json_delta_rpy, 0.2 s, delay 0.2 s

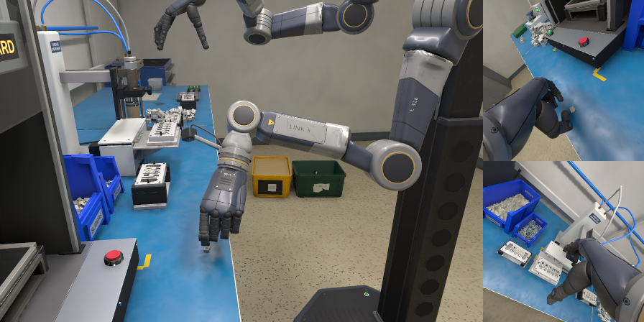R 587 -112 365, 0 0 -100, 100 0 0, 96, tips 15 -12 123, 21 106 124, 4 106 125, -13 107 122, -28 104 102. L 540 285 32, 14 -4 -99, -29 -96 0, 11, tips 17 -28 106, 17 -66 108, 6 -43 74, -10 -40 66, -21 -39 60. Camera 541 852 413, -10 -92 -37, -99 11 -1

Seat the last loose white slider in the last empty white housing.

{"left": {"position": {"x": 2.6, "y": -0.9, "z": -10.0}, "rotation": {"roll": 0.0, "pitch": 0.0, "yaw": 0.5}}}
